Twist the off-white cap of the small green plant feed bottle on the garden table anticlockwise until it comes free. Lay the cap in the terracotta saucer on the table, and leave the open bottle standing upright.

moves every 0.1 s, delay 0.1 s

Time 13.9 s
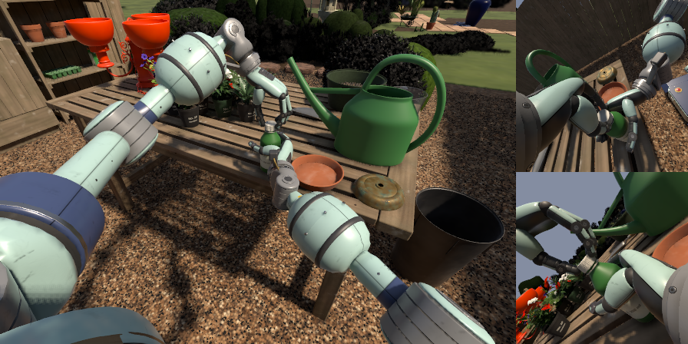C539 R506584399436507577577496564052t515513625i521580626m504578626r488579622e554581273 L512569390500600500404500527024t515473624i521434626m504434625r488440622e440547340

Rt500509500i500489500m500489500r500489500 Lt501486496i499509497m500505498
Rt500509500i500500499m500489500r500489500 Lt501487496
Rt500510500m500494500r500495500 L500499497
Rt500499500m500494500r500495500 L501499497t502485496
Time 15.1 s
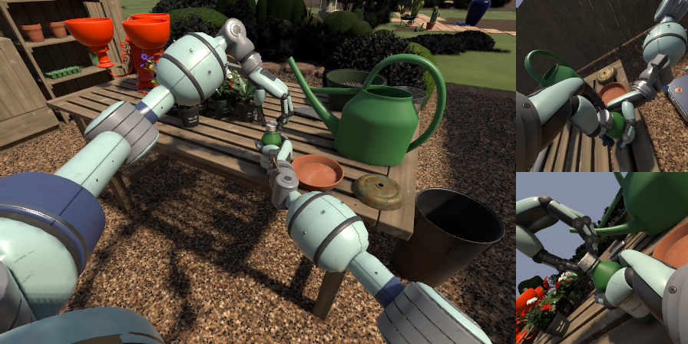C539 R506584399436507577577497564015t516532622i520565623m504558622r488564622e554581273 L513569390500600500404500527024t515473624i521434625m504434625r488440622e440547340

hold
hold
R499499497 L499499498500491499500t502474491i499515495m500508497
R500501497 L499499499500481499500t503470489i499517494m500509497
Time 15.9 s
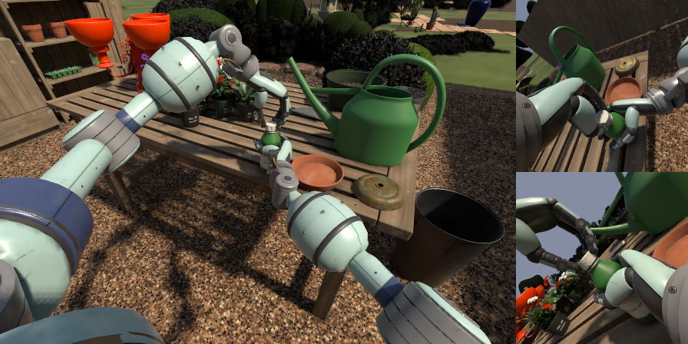C539 R506585399436507576576497565015t516532622i520566623m504558622r488564622e554581273 L513569389499600500404499473022t506473623i522438625m504434625r488440622e429551337

L500499500500454499500t517468489i498514495
L500499500500453500500t520468488i498513495m500513495
L500499500500452500500
L501500499499451500500
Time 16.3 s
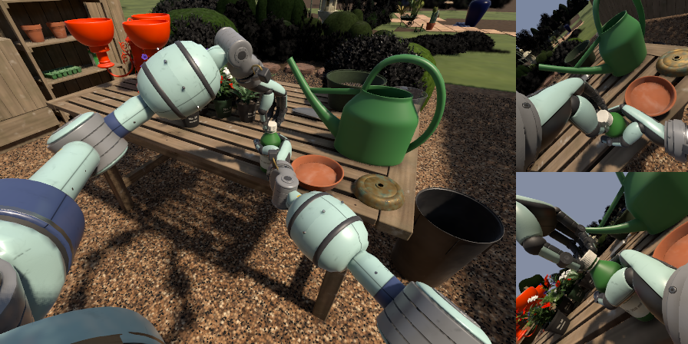C539 R506585399436507576576497565015t516532622i520566623m504558622r488564622e554581273 L513569390500600500442500418022t517473624i522435625m504435625r488440622e427550337

L502501499499448500500t504478493i498513496m501507498
Rt499519494 L502501499500446501500t497494499i500505499m500501500
L502500498500448501500t495500500i501502500m500499500
L501501498500456501500
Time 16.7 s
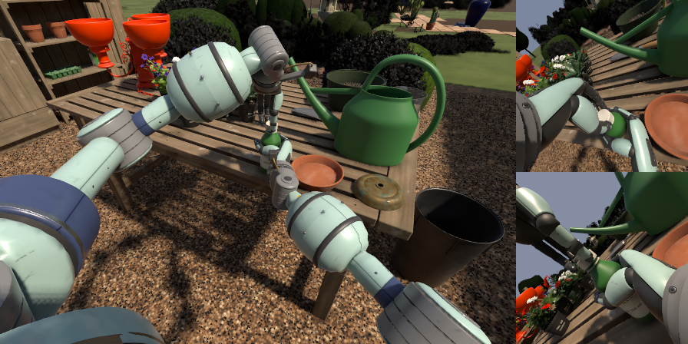C539 R506585399436507576576497564015t516532622i520566623m504558622r488564622e554581273 L514568390501600501524501403026t514474625i523434626m503433626r488440622e441550340

L501501498499465500500e535486504
L500500498499469500500t501495499i498502499r500497500e524465504
Re493499501 L499500498499468500500t501491499i498504499m501504499r500501500e524453502
L499500498498465500500t502488497i498506498m501506498r500501500e532450499
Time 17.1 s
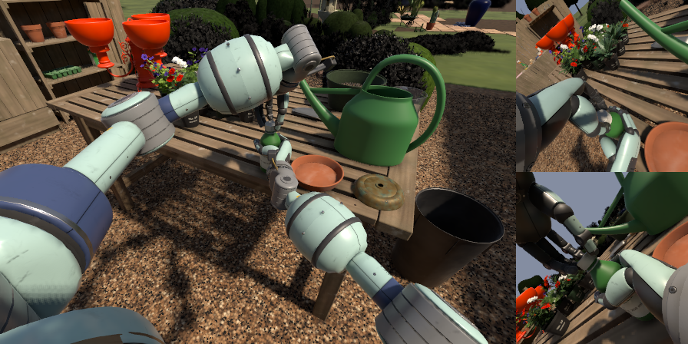C539 R506585399436507577577496564015t515532622i520566623m504558622r488564622e553581273 L514569390500600501561501420024t514472624i522435625m504431626r488438622e450537341

L498499499498463499500t502484496i499509498m501508498e538455496
L498498499499462499500t501493498i499505499m500504499r500499500e543466493
L498498498499464499500t499501500i501500500m499500500e545474491
L498497497499474499500t499502500i500499500r500498500e537482491
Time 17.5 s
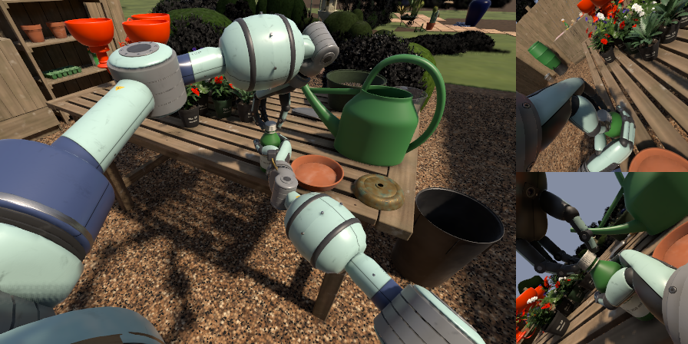C539 R506585399436507577577496564015t515532622i520566623m504558622r488564622e553582273 L514569391500600500593500462024t515472624i522434626m504431626r488439622e462521339

L498497498500490500500i500499500m500499500r500498500
L498498499500507500500t500501500i499499500m500499500r500498500e509493497
L499498499500522500500t500501500i500499500m500498500r500498500e495484496
L499498498500535500500t500506500i500495500m500495500r500494500
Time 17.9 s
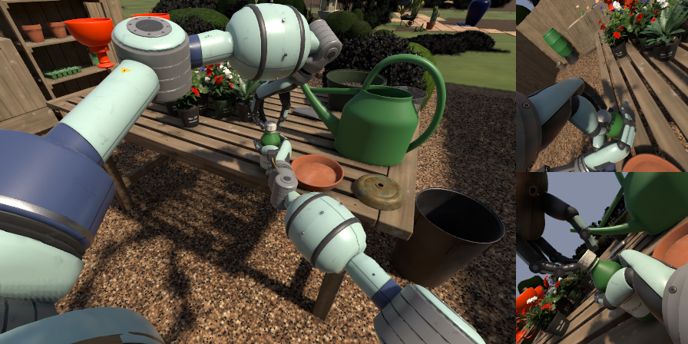C539 R506585399436507577577497564015t515532622i520566623m504558622r488564622e553582273 L514568391500600501590501457029t514474624i522432626m503429626r488437622e462513337

L499499498500547500500t500509500i499490499m500493500r500490500e469492500
L500501499500553500500i499492500m501495500r500490500
L500501499500555500500t501504500i499496500m501499500r500492500
L500500498500556500500m500501499
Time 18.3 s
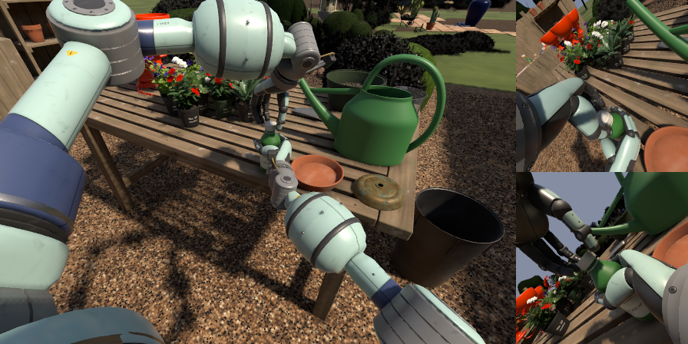C539 R506585399436507577577497564015t515532622i520566623m504558622r488564622e553582273 L514568391500600500537500407044t514482624i521423626m504423626r488426622e442510336

Rt500518494i500488497 L499499499501556500500i500501500
L499499499501552499500
L499500499500546499500e478516498
L499500499500542499500t500498500i500502500m500501500r500501500
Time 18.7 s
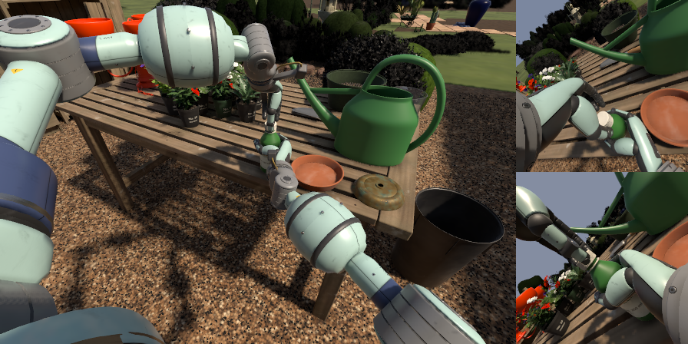C539 R506585399436507577577497564015t515532622i521565623m504558622r488564622e553582273 L514568390499600500455500411044t515483624i521424626m504424625r488424622e424516334

L499499500501539499500t500495500i500505500m500504500r500505500
L499499500501537500500t500492500i500508500m500508500r500508500
L499500499500536500500t500490500m500510500r500507500
L499500499500533500500t500501500i500506500m500505500r500505500e513511507
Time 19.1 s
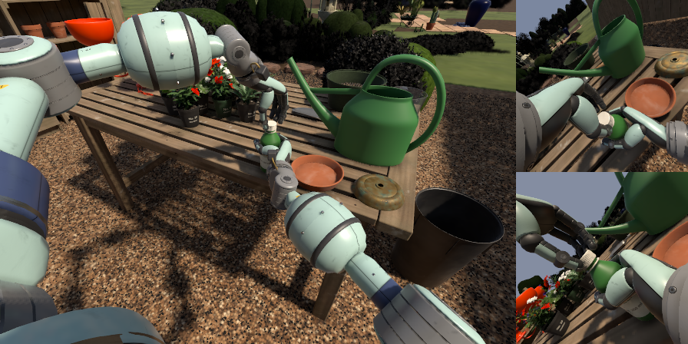C539 R506585399436507577577497564015t515532622i521565623m504558622r488564622e553581273 L514568390500600500415500448029t516477625i521432626m504433625r488432622e420522334

L499500499501530500500i500505499m500504500r500505500
L499499499501520500500t499494498m501500500r500506500
L499500499500507500500t500482496i500507498m501502499r500504500
L500500499499492500500t501472492i499512496m500504498
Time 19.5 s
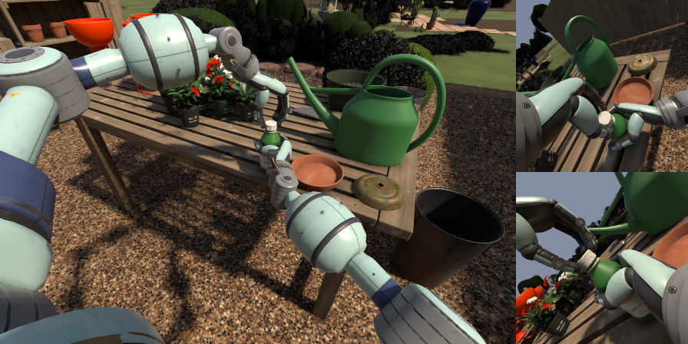C539 R506585399436507577577497564015t515532622i521565623m504558622r488564622e553581273 L514568390500600500405500469026t516477624i521436625m504435625r488437622e421524335

L500499499499478500500t502471490i499514495m500506497
L500499499500470500500t502471490i499515495
L500499500500466500500t503473491e509488501
L501499500499464500500t503475492i499514495
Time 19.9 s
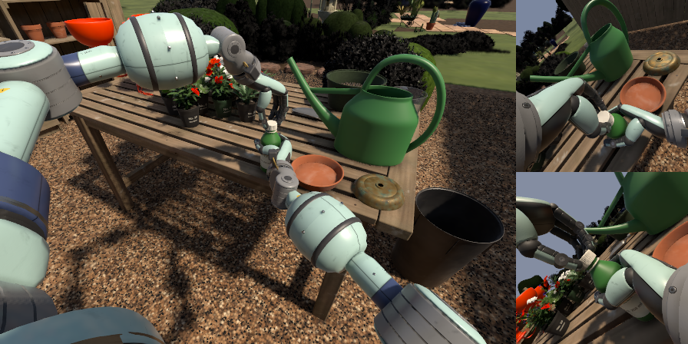C539 R506585399436507577577497564015t515532622i521565623m504558622r488564622e553581273 L514568390500600500424500435024t515474624i521436625m504435624r488438622e419520333

L501499500499462500500t503477492i499513495
L500500500499459500500t502478493i499512496m500505498
L500500500500456501500t502481495i500511497m500504499
L499499500500451501500
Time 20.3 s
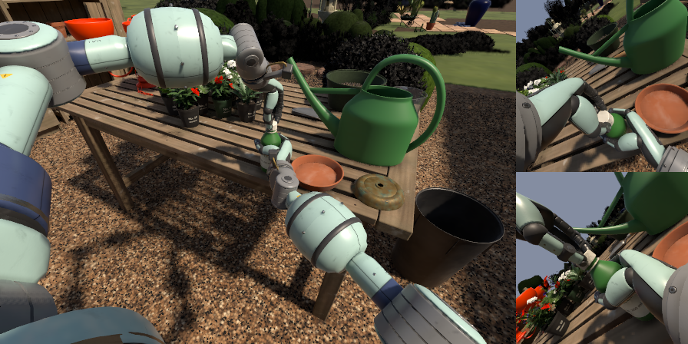C539 R506585399436507577577497564015t515532621i521565623m504558622r488564622e553581273 L514568390500600500473500404024t515474624i521436625m503434624r488438622e426515334

L499499500499447500500
L499500501499444500500t503483495i499510496e560493509
L499500500500443501500i499510497
L498499499500443501500i499509497
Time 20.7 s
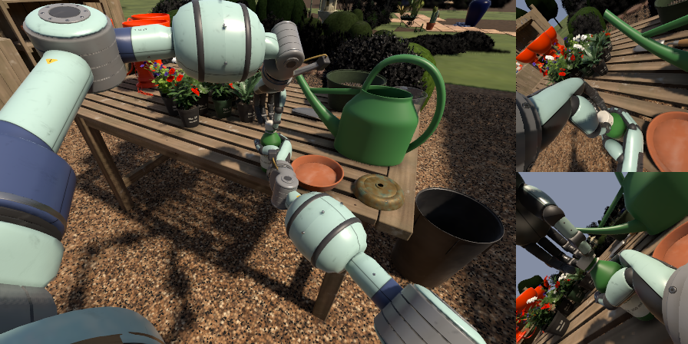C539 R506585399436507577577497564015t515532621i521565623m504558622r488564622e553582273 L514568391501600500550499413024t515474624i521436625m503434625r488438622e445512337

L498499499500444501500t503481495i499511497e565509501
L498499498500446501500t503480494m501506498e566506496
L498498497500450500500i499512496e562508493
L498496497500465500500t502481495
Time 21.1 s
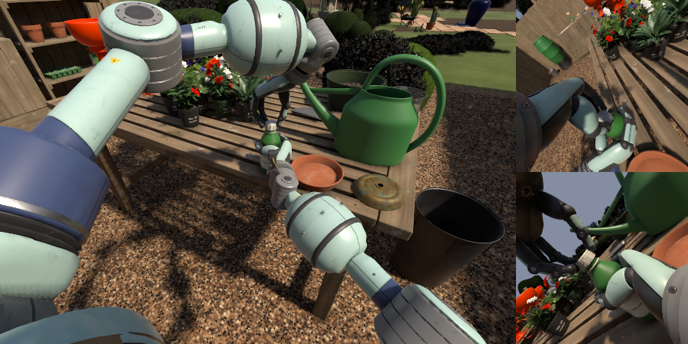C539 R506585399436507577577497564015t515532621i521565623m504558622r488564622e553581273 L513568391500600500598500481024t516473624i521435625m504434625r488438622e466512336

L498494497500485500500
L498494497
Lt501486496i499510497m500505498
Lt500490498i499508498m500504499
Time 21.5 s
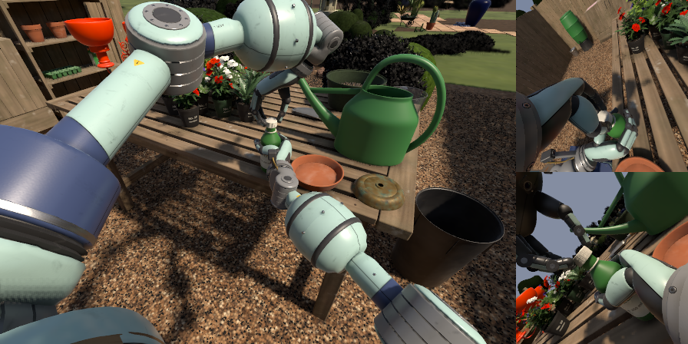C539 R506585399436507577577497564015t515532621i521565623m504558622r488564622e553582273 L513566391500600500599500487024t517473624i521435625m504434625r488438622e470512335

hold
Lt500490497
L498500498i500508498m501503499
hold
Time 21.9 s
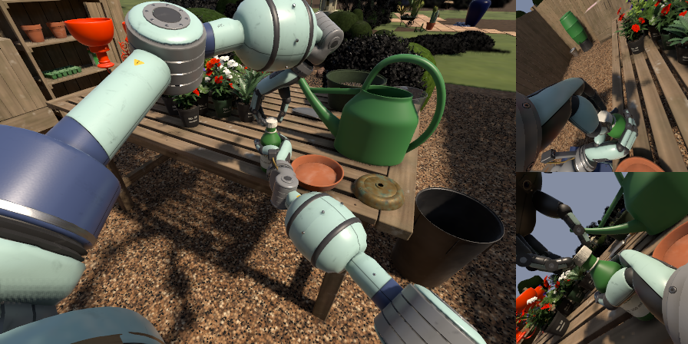C539 R506585399436507577577497564015t515532621i521565623m504558622r488564622e553582273 L513566391500600500599500487025t516474624i521435625m504434625r488438622e470512335

L498501499t500489497m501504498
Lt500487497i499509497
Lt500486496i499510497m500505498
Rt500517495
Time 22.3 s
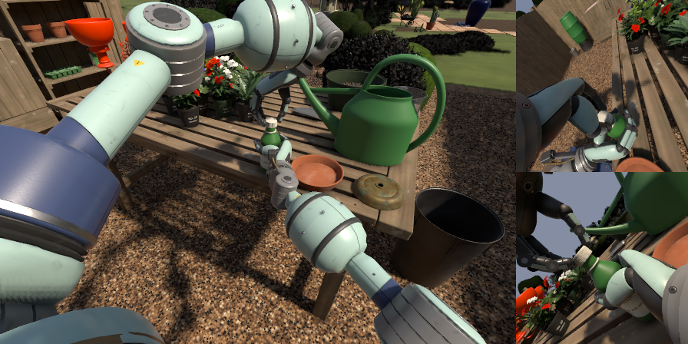C539 R506585399436507577577497564015t515532621i521565623m504558622r488564622e553582273 L513566391500600500599500487024t516474624i521435625m504434625r488438622e470512335

Lt501485496
R500498498500500500500
hold
hold
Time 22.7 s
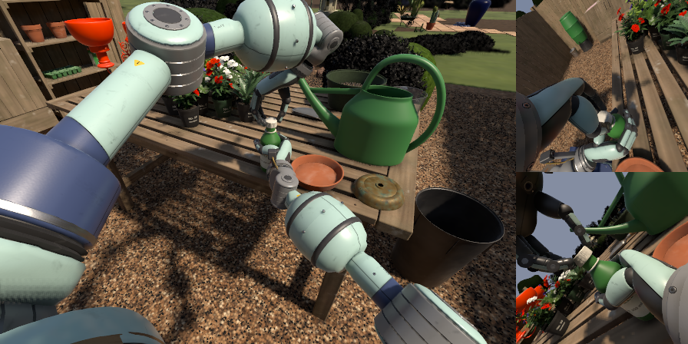C539 R506584399436508576576497564015t514531622i521564623m504558622r488564622e553581273 L513566391500600500599500487024t516474624i521435625m504434625r488438622e470512335

L499500497
R500498497500500500500
hold
Rt502517495r500497499
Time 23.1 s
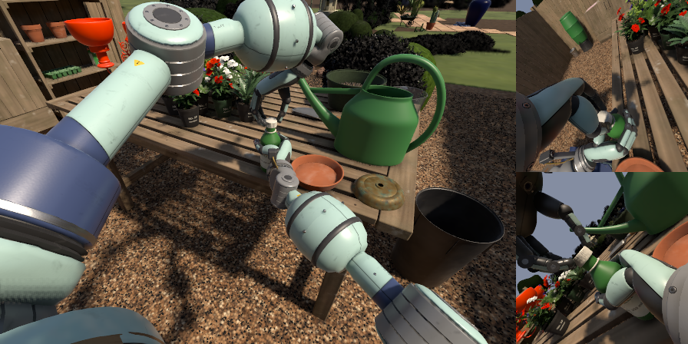C539 R506584399436508576576498564015t514532622i521564623m504558622r488564622e553581273 L513566391500600500599500487024t516474624i521435625m504434625r488438622e470512335

hold
Rt502515496i500491498
Rt500506499i500496499r500501500 L499494497
Rt499500500i500501500r500502501 L501486496
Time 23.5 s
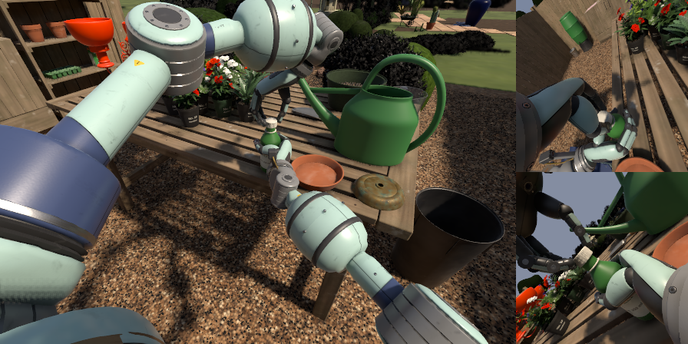C539 R506584399436508576576498564016t514530622i521564622m504558622r488562621e553581273 L513565391500600500599500487024t516474624i521435625m504434625r488438622e470512335

Rm500501500 L504483495500504500500t501484496i500511497
Rt500501499i500501500m500502500r500502500 L507485495500509500500t500485496i500510497
Rt500501499r500502500 L512488494501513500500
Rt500500499i500501500m500503500r500503500 L516490493501514500500t501486496
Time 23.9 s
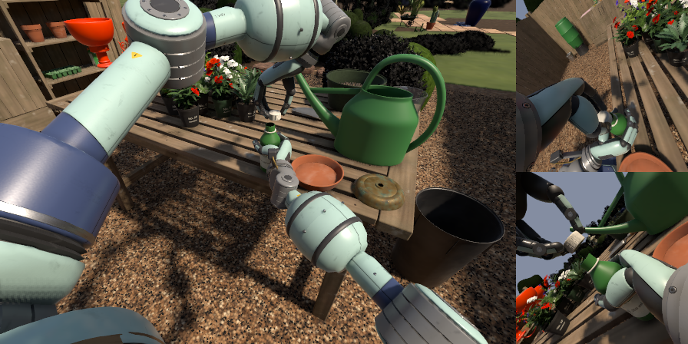C539 R506584399436508576576497564021t514528622i521567623m504559622r488565622e553581273 L517559390500600500597500476024t516474624i521436625m504434625r488438622e471509334

Rt500495501i500507501m500508501r500507500 L518492492500515500500
Rt501488502i499515502m500515502r500510500 L519494492500516500500
Rt501482502i499520502m500516502r500511500 L519497492500516500500
Rt501484502i499522501m500517502r500513500 L520498492500516500500
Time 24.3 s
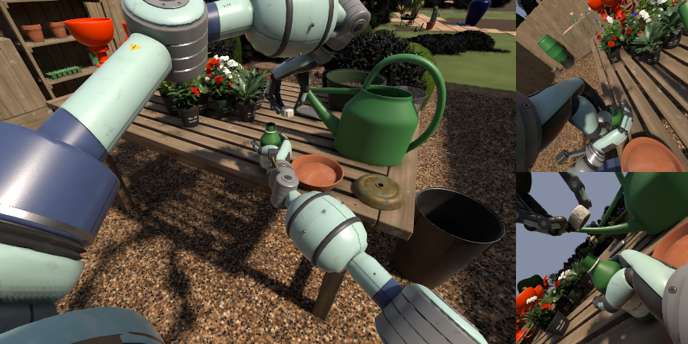C539 R506585399436508576576497564046t514517624i521582625m504573624r488575622e553581273 L525557387500600500589500454024t516474624i521436625m504434625r488438622e473506332

Rt501487501i500516500m500516501r500514500 L520499492501515500500e519503496
Rt500490500m500515501r500515500 L520501491501515500500e517503496
R506499492501501500500t500490500i501506500m500513500r500513500e505500500 L519504492500516500500e515506498
R512500485t500490500i500503501m500511500r500511500e519503497 L518507493500516499500e513509499
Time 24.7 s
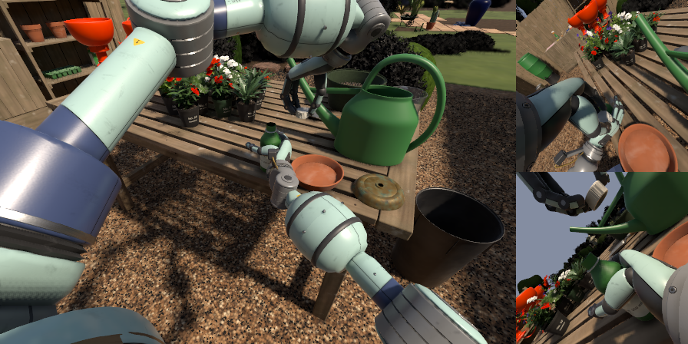C539 R506585398436507577577497564080t515501624i521599625m504592625r487593622e555582272 L534558384500600500576500435024t516474624i521436625m504434625r488438622e475505331

R520500477e537502495 L517511493500516499500
R525498470i500501500e548500491 L515514493500516500500
R528497462499500499500i500499500e552502485 L512516494501515500500
R526495456496500497500i500499500e546510478 L509518496501515500500
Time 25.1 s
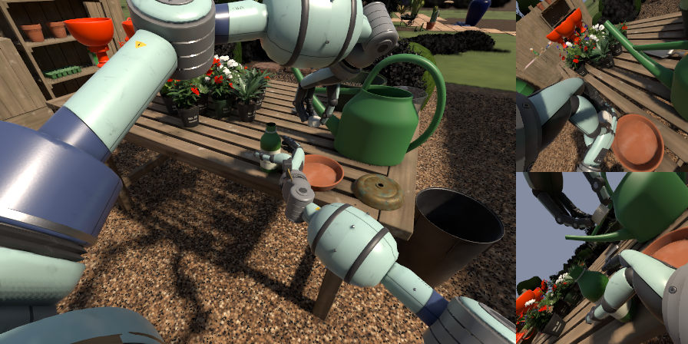C539 R516585386437508577577497563091t515494624i521601626m504599625r487599622e575584267 L541564382500600500558500419024t516474624i521436625m504434625r488438622e474506332

R520492451493500494500i500498500e536516473 L507519496500515500500
R512489449491501493500e531509477 L505520497500515500500
R507488447489501492500 L503520497500516500500
R504488446488500491500 L502521498500516500500
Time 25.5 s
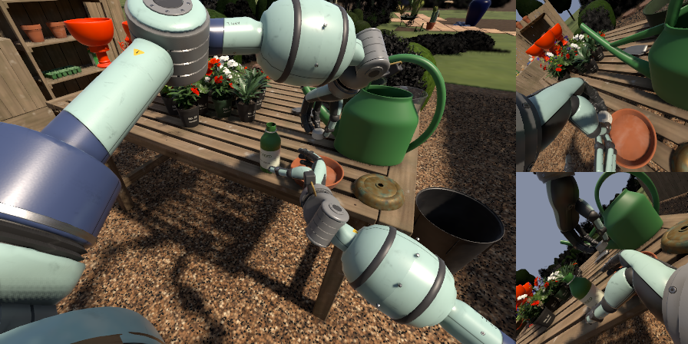C539 R523582365440524576578498562090t515494624i521599626m504599625r487599622e590588257 L544572381500600500538500407024t516474624i521436625m504434625r488438622e471509334

R503488446488500491500e524488492 L501521499500516500500
R502488446489501491500e520487495 L500522498501516500500
R502489447489501491500e516488497 L499521499501515499500
R502489448488501492500e513489499 L499521499500515500500
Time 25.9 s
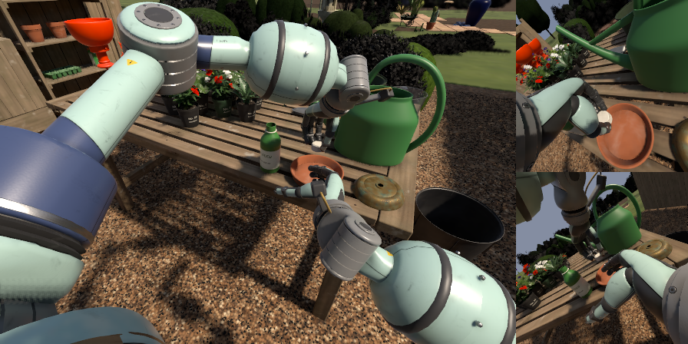C539 R525578342445544571579499561090t515494624i521599626m504599625r487599622e598583254 L545582381500600501515501401024t516474624i521436625m504434625r488438622e466513336

R503488449488501492500e510488501 L498524499500510500500
R502488451489501492500e507488503 L499528499
R502491458491500493500e507485504 L499526499
R501492467493500494500e506486505 L499520499
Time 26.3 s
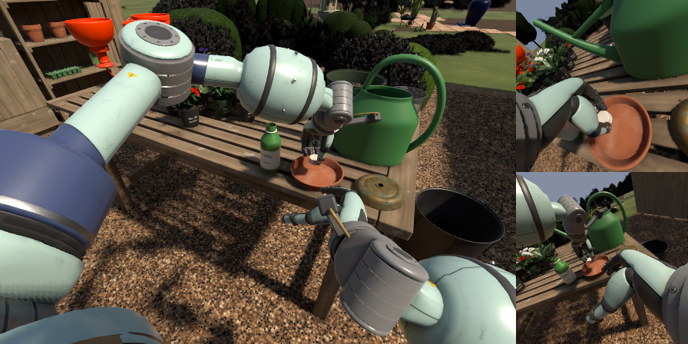C539 R527575321452560564580500560090t515494624i521599626m504599625r487599622e601578256 L545593381500600500506500400024t516474624i521436625m504434625r488438622e465519338

R500495480495500496500e504492503 L499511499
hold
hold
R499499499
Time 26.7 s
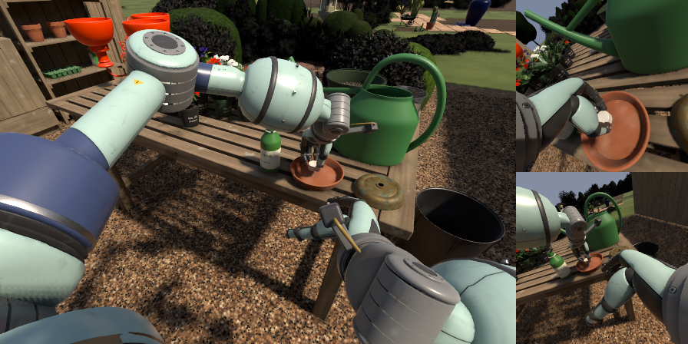C539 R527574316454564561580500560090t515494624i521599626m504599625r487599622e601576258 L545596381500600500506500400024t516474624i521436625m504434625r488438622e465520338

hold
Lt502486497
R498499499
L499498498
Li499509497
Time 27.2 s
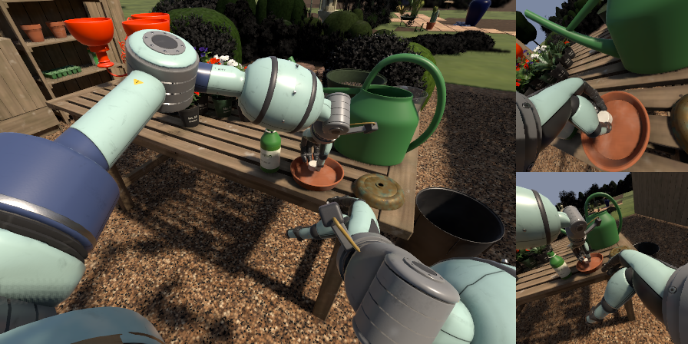C539 R527574316454564561580500560090t515494624i521599626m504599625r487599622e601575258 L545596381500600500506500400024t516474624i521436625m504434625r488438622e465520338

hold
Lt501487496
Lt501487497
L499500499
L499502499
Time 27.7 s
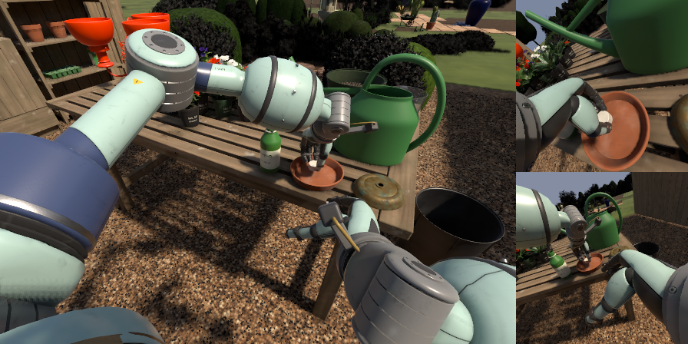C539 R527574316454564561580500560090t515494624i521599626m504599625r487599622e601575258 L545596381500600500506500400024t516474624i521436625m504434624r488438622e465520338

L499503498
L499504498
L499504499
L499504499
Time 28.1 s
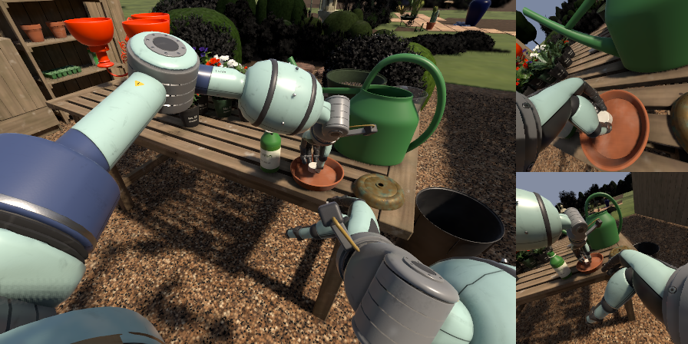C539 R527574316454564561580500560090t515494624i521599626m504599625r487599622e601576258 L545598380500600500506500400024t516474624i521436624m504434624r488438622e465521338

L499503499
L499503498
L499503498
L499504499
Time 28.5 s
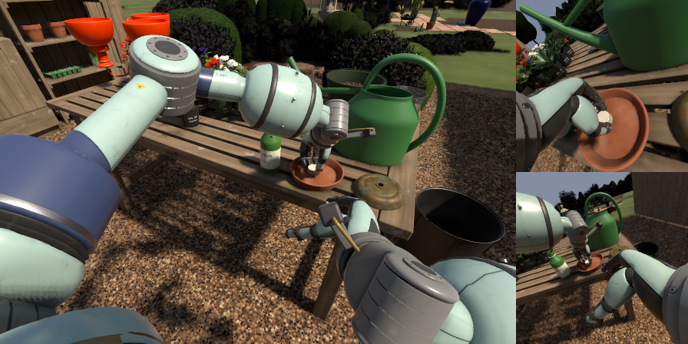C539 R527574316454564561580500560090t515494624i521599626m504599625r487599622e601576258 L545599380500600500506500400024t516474624i521436624m504434624r488438622e465522339

L499504499
L499504499
L499504498
L499499499t501483495i499509497
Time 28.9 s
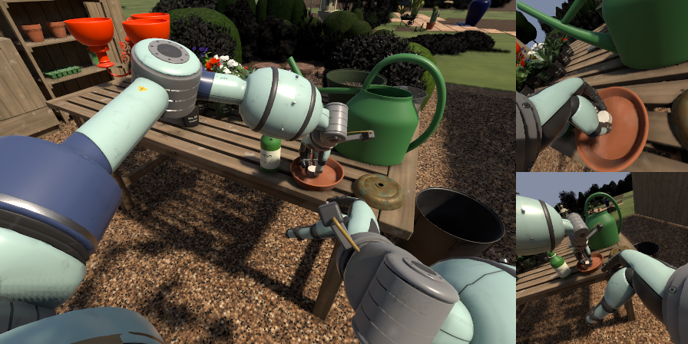C539 R527574316454564561580500560090t515494624i521599626m504599625r487599622e601576258 L545601381500600500506500400024t516474624i521436624m504434624r488438622e466523339

Lt501481495i499511497m501505499
hold
L499500498t501481495i499513497m501507498r500502500
Li499513496
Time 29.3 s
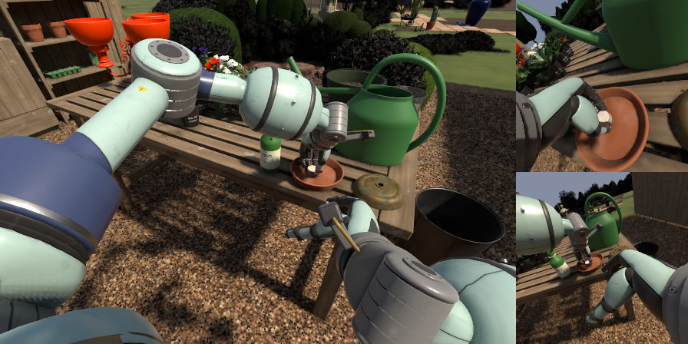C539 R527574316454564561580500560090t515494624i521599626m504599625r487599622e601576258 L545600381500600500506500400024t516473624i521436625m504434625r488438622e465523339

hold
Lt501483495i500511496
Lt500492498i500505499m500503499
Lt500499500i500499500m500499500r500499500
Lt500501500
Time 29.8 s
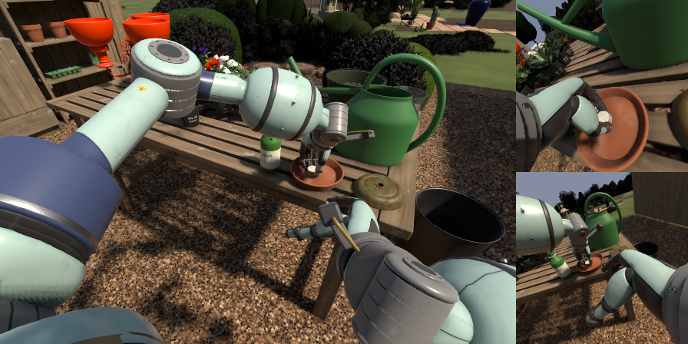C539 R527574316454564561580500560090t515494624i521599626m504599625r487599622e601576258 L545600381500600500506500400026t516475624i521435625m504433625r488439622e466523339

Li500499500m500499500r500498500
Li500499500m500499500r500498500
Lt500501500i500498500m500498500r500497500
Lt500505500i500493500m500494500r500493500
Lt499506500i500493500r500491500
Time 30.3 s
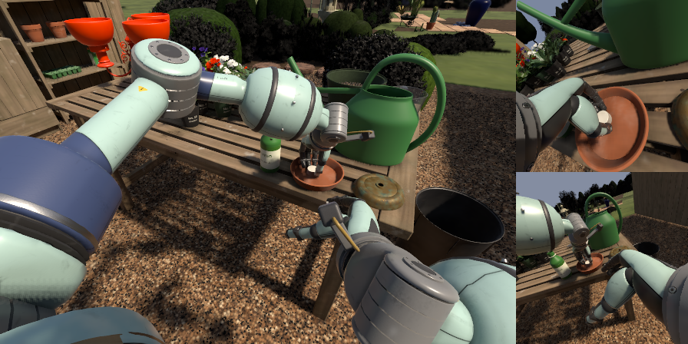C539 R527574316454564561580500560090t515494624i521599626m504599625r487599622e601575258 L545601381500600500506500400031t516477624i521432625m504430625r488435622e465523339

Lt499503500i500495500r500491500
Lt499500500i500499500m499500500r500496500
L499490498t499502500i500497500m500497500r500495500
L499477498t500506500i500494500m500494500r500493500
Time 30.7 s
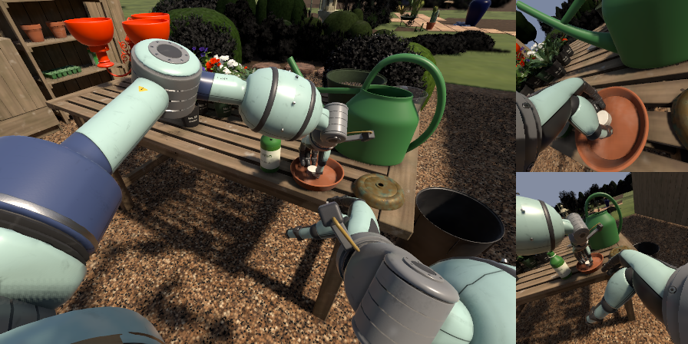C539 R527574316454564561580500560090t515494624i521599626m504599625r487599622e601575258 L545599380500600500506500400039t515480624i521427625m504427625r488426622e465523339

L498467496504500497500
L497462494509500494500
L494460491512500491500t500501500e486484498
L491460488513500490500e483484497
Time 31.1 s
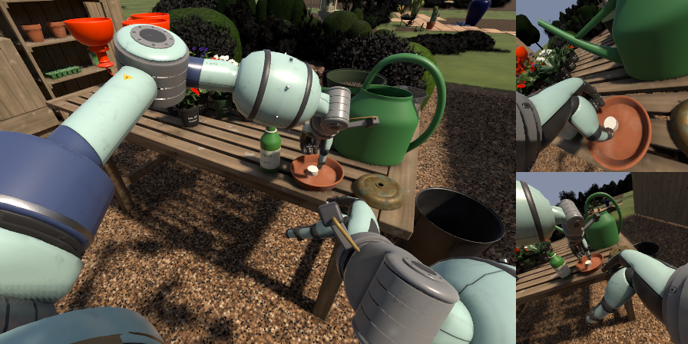C539 R527574316454564561580500560090t515494624i521599626m504599625r487599622e601576258 L544584379509599511506511401050t515486624i521421625m504421625r488420622e458515338

L490461485514500490500e481487497
L488463483514500490500e481490497
L486464481514500490500
L485469480513500491500
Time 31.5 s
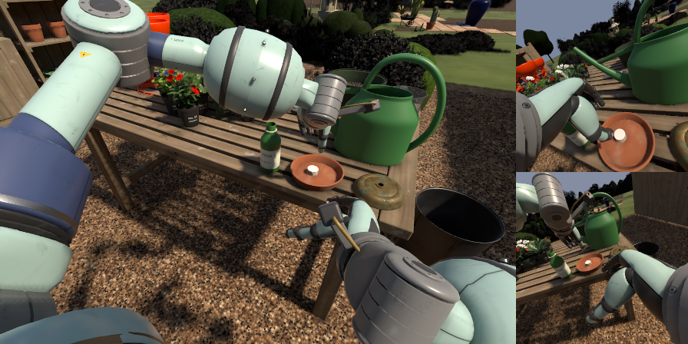C539 R527574316454564561580500560090t515494624i521599626m504599625r487599622e601575258 L540569375522593529509528404050t515486624i521421625m504421625r488420622e447508336

L487474482511500492500
L490479485509500493500
R500499499 L494487490505500496500
hold
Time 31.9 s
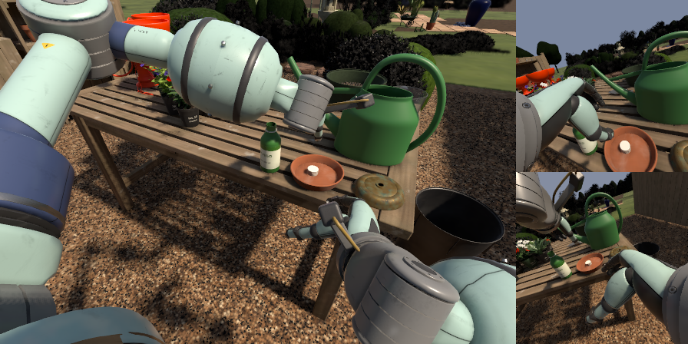C539 R527574316454564561580500560090t515494624i521599626m504599625r487599622e601575258 L536559368533584543513541410050t515486624i521421625m504421625r488420622e441507335

hold
L499500499
hold
hold
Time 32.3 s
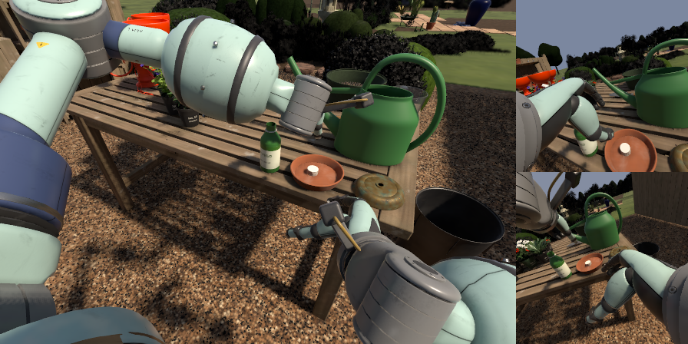C539 R527574316454564561580500560090t515494624i521599626m504599625r487599622e601575258 L535558368534584543513541410050t515486624i521421625m504421625r488420622e440507335

hold
hold
hold
hold
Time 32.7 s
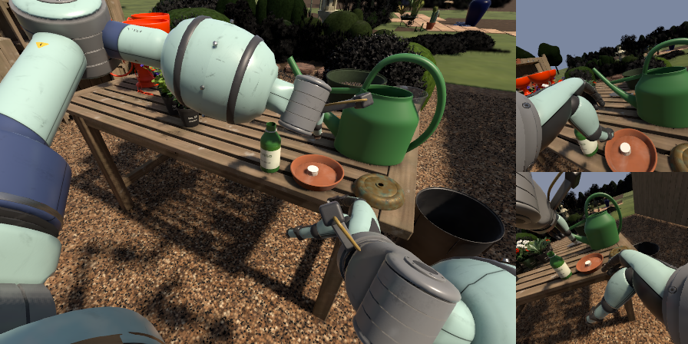C539 R527574316454564561580500560090t515494624i521599626m504599625r487599622e601575258 L535558368533584543513541410050t515486624i521421625m504421625r488420622e440507335

hold
